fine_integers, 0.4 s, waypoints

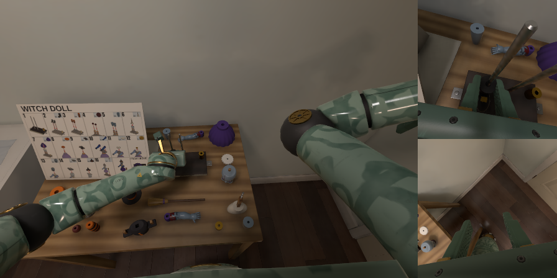R 352 -476 375, 29 -18 -94, -51 -86 1, 52. L 527 112 81, 71 -1 -70, 0 -100 1, 23. Base. Head -3 52. Camera 122 -4 680, 61 -4 -79, -6 -100 0
35241,-47590,37469,28963,-7844,4980,5200,52730,11162,8082,28901,128,12053,2296,0,0,0,-573,9083

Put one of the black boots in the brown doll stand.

35364,-47643,37397,28969,-7846,4959,5200,52849,11064,4391,28911,135,11972,49,9,-5,-2,-578,9079
